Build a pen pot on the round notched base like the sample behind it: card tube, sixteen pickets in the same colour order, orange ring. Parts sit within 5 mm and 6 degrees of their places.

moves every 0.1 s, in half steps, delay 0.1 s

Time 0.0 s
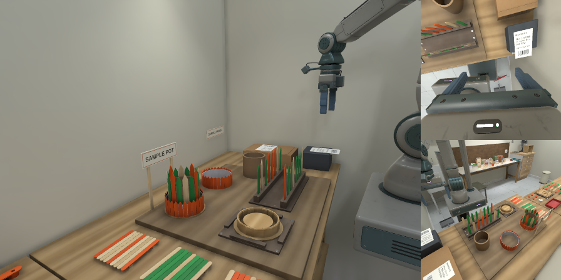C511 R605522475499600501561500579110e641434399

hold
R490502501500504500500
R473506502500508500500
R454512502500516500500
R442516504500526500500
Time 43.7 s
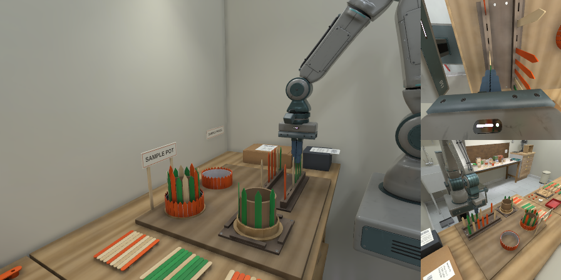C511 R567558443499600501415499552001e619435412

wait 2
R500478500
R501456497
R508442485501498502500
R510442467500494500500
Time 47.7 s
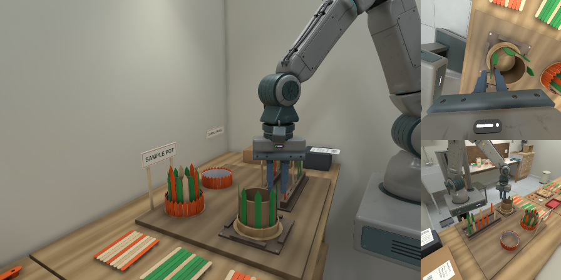C511 R536558385499600501401499515018e598440407

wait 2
R501478502
R502460506
R516454529500504500500
R533462557500508500500
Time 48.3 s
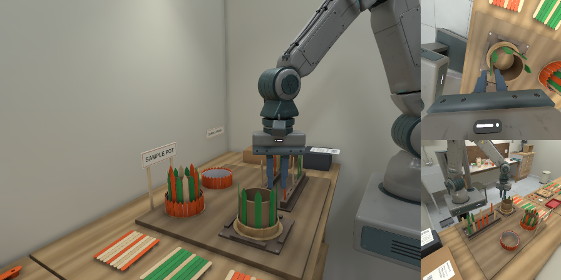C511 R536552386499600501401499515018e604438406

R544474578500512500500
R550484589500514500500
R548488592500514500500
R551488593500516500500
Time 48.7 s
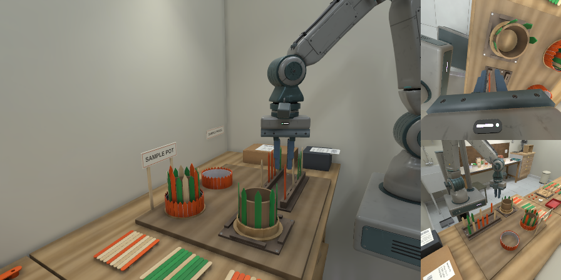C511 R545547403499600500403499524018e618435405

R551488593500516500500
R550488591500516500500
R550488591502514499500
R548488592502514499500
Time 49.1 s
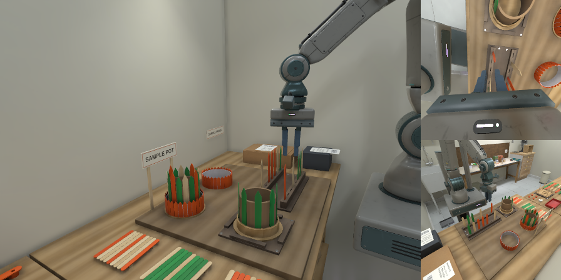C511 R556544423498600500407499536018e627434403

R548492592500516500500
R548502592500516500500
R545526582502516499500
R538552566502514499500
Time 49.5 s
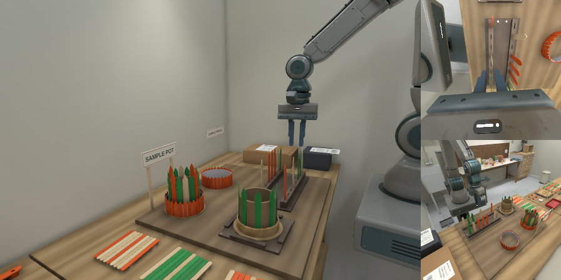C511 R567544442498600500411498546018e628434405

R524562543500510500500
R511558522
R502542508
R500526500
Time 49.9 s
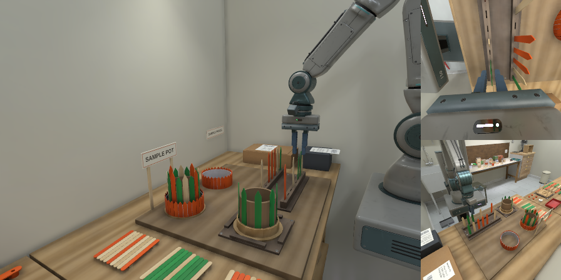C511 R572556450498600500414499551018e621435413

R499510498
hold
R500500500
hold
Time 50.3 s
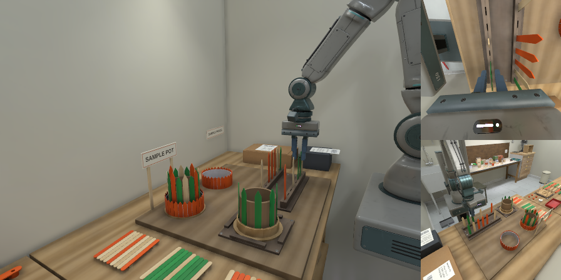C511 R571558450498600501414498551018e620435413

hold
R500500500500500500482
hold
hold
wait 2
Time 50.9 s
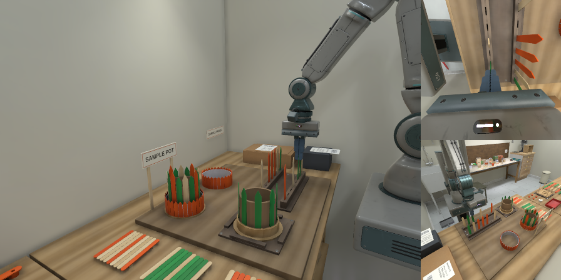C511 R571558450498600501414498551001e620435413

hold
R500478500
R498456501
R485444499500502500500
R465444496500504500500
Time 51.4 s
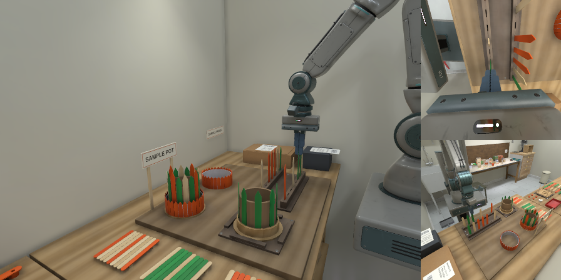C511 R570551450499600501414498552001e624434409

R439452480500510500500
R423464457500514500500
R418478440500516500500
R420488429500516500500
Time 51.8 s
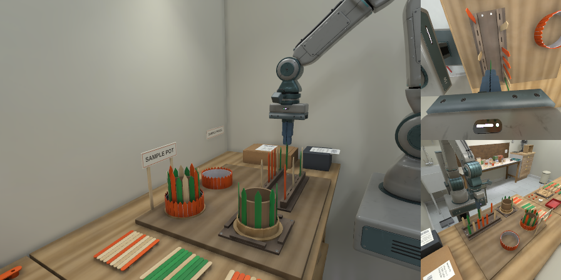C511 R555543442499600501419498559001e622435409

R425494423500516500500
R426496421500518500500
R428498420498518501500
R427498418498516501500
